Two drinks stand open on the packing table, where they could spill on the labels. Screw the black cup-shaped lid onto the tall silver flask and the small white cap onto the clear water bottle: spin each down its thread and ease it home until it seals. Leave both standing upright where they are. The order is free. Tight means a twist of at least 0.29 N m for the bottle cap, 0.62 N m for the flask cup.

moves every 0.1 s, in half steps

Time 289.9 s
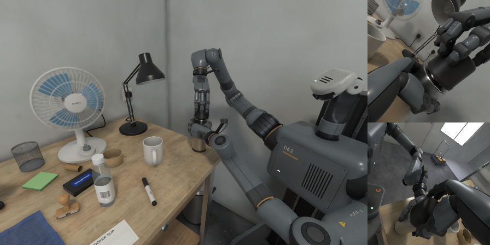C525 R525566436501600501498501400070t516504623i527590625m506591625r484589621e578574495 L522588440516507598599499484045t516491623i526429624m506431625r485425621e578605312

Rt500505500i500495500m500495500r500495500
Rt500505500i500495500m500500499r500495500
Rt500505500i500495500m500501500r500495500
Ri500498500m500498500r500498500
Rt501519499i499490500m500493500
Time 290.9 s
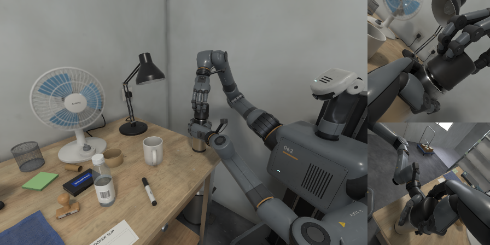C525 R525566436502600501465501406058t516512624i527585625m506588625r484581621e582578497 L522588440516507598599499484045t516491623i526429624m506431625r485425621e578605312

R497500497500594502500t504538490
R495500497500594502500r500495500e526504504
R495500497500594500500
R495502497500596500500
R495502497500596500500
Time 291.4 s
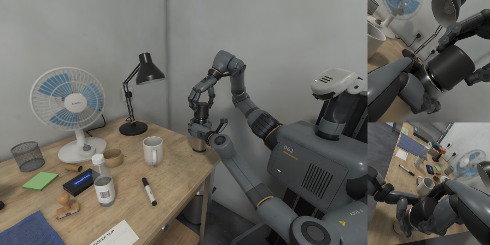C525 R524566435501600500405501468058t516512624i527584625m506588625r485579621e589576498 L522588440516507598599499484045t517491623i526429625m506431625r485425621e578604312

R496502499500594500500
R494502500500580500500
R496502499500544502500
hold
hold
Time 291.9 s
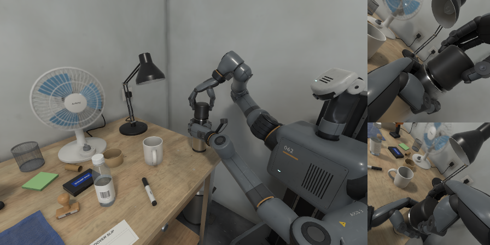C525 R524566435500600499402500522058t516511624i527584625m506587625r485579621e585569496 L522588440516507598599499484045t517491623i526429625m506431625r485425621e578604312

R500500502500500500500
hold
hold
hold
R500500500500500500500
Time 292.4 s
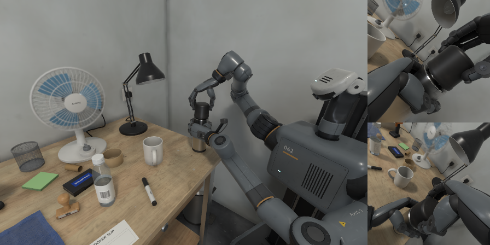C525 R524566435501600499402501522058t516511624i527584625m506587625r485579621e584569496 L522588440516507598599499484045t517491623i526429625m506431625r485425621e578605312

hold
hold
hold
R500500502
Rt502523497i499487499m500492499r500499500
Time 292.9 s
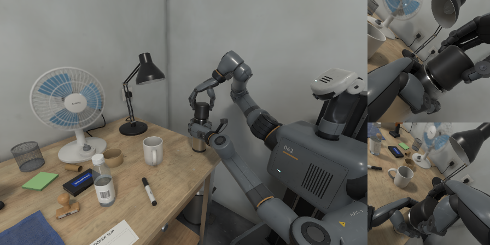C525 R524566435501600499402501522058t516511624i527584625m506587625r485579621e584569496 L522588440516507598599499484045t517491623i526429625m506431625r485425621e578605312

Rt500502500i500499500m500499500r500499500
Rt500499500i500501500m500501500r500501500
Rt500499500i500502500m500502500r500502500
Rt500499500i500502500m500502500r500503500
Rt500499500i500502500m500503500r500503500
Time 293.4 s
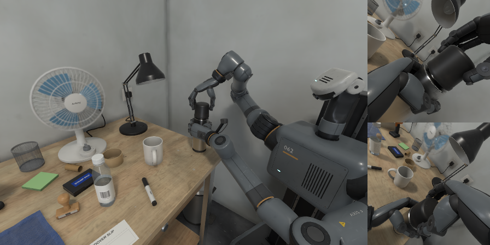C525 R524566435501600499402501522064t516508624i527586625m506590625r484581621e584569496 L522588440516507598599499484045t517491623i526429625m506431625r485425621e578605312

Rt500491499i501507500m500507500r499510500
Rt500489500i501509500m500509500r499513500
Rt501492500i501506500m500506500
Rt501498500i500501500m500501500
R500500500500482500500m500497500
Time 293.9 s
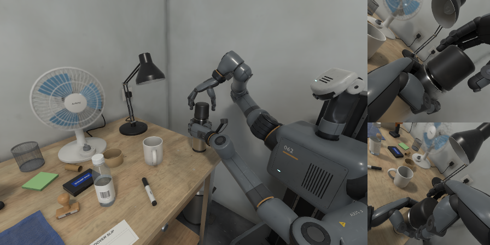C525 R524566435501600499402501522082t517498623i528595625m506598625r483594621e584569496 L522588440516507598599499484045t517491623i526429625m506431625r485425621e578605312

R500500502500444500500m500496500
R503500505500416500500
R504500507498406500500e523540509
R503500505498406500500e505532505
R503500503500406500500
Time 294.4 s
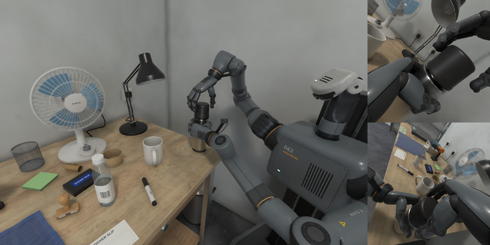C525 R524566436501600499412501453079t517499623i528594625m506594625r483594621e590577498 L522588440516507598599499484045t516491623i526429625m506431625r485425621e578605312

R501500504500406500500e477512500
R501500506500406500500
R500500506500404500500
R499500504500406500500
R499500502498424500500
